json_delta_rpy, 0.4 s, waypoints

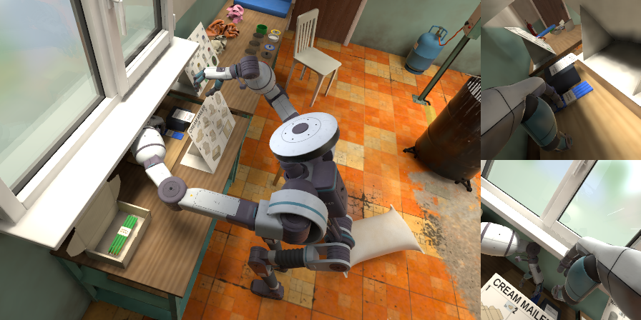R 641 -298 395, 42 7 -91, 89 16 42, 31, tips 22 32 153, 30 84 155, 6 84 155. L 867 -232 56, -2 -2 -100, -1 100 -2, 67, tips 21 -14 153, 30 -102 155, 6 -101 154. Base. Camera 270 814 1328, 7 -64 -77, -95 -27 13

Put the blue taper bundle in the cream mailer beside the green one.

{"right": {"position": {"x": 0.4, "y": -0.2, "z": -0.3}, "rotation": {"roll": 0.1, "pitch": 0.0, "yaw": 0.1}, "thumb": {"thumb_x": 0.2, "thumb_y": 0.0, "thumb_z": 0.0}, "middle": {"middle_x": 0.0, "middle_y": 0.1, "middle_z": -0.3}}, "left": {"position": {"x": 28.1, "y": -32.5, "z": -0.4}, "rotation": {"roll": 0.2, "pitch": -0.3, "yaw": 0.1}, "grip": 0.56, "thumb": {"thumb_x": 0.1, "thumb_y": -0.7, "thumb_z": 0.0}, "index": {"index_x": 0.0, "index_y": 0.2, "index_z": 0.0}, "middle": {"middle_x": 0.0, "middle_y": -0.1, "middle_z": -0.1}}, "base": {"forward": 0.1, "left": 0.0, "turn_left": 0.0}}
